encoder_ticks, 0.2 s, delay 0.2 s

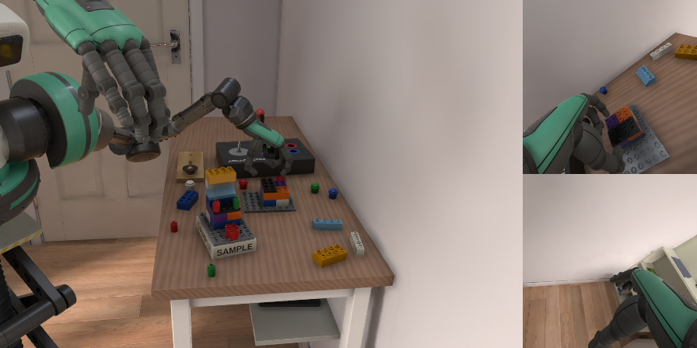R joints 141 16 -76 75 -95 103 -122, 536 -2 385, 0 0 -100, 100 0 0, 96, tips 15 -12 123, 21 106 124, 4 106 125, -13 107 122, -28 104 102. L joints -8 55 53 121 50 -94 34, 417 534 78, 3 -5 -100, -79 -62 1, 37, tips 17 -13 116, 17 -85 120, 6 -45 91, -10 -41 65, -21 -39 59. Torso joints 133. Base. Camera 905 -316 537, -46 78 -43, 85 53 4
3655,2231,1187,2907,964,3220,665,96,15,-12,123,21,106,124,4,106,125,-13,107,122,-28,104,102,1960,2670,2649,3429,2618,982,2435,37,17,-13,116,17,-85,120,6,-45,91,-10,-41,65,-21,-39,59,133,0,0,2048

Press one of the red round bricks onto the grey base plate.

3655,2231,1186,2907,964,3220,666,96,15,-12,123,21,106,124,4,106,125,-13,107,122,-28,104,102,1959,2670,2649,3429,2618,982,2435,95,16,12,123,23,-106,124,6,-105,125,-10,-40,65,-21,-39,59,133,0,0,2048
